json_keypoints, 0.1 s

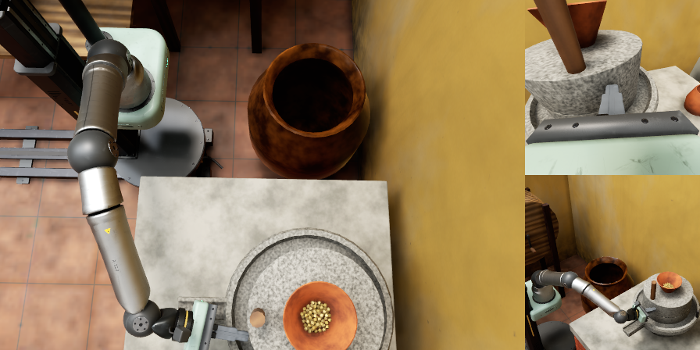R 431 -692 945, 95 -16 -27, -17 -99 0, 0. Base. Camera 473 -581 1944, -1 25 -97, 100 3 0
{"arm": {"points": [317.5, -672.7, 976.6, 433.2, -682.4, 944.7, 429.8, -702.1, 944.7]}, "base": [0.0, 0.0, 0.000]}

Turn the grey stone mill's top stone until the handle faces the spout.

{"arm": {"points": [311.4, -674.5, 979.1, 427.4, -683.2, 948.1, 424.2, -702.9, 948.1]}, "base": [0.5, 0.0, 0.003]}
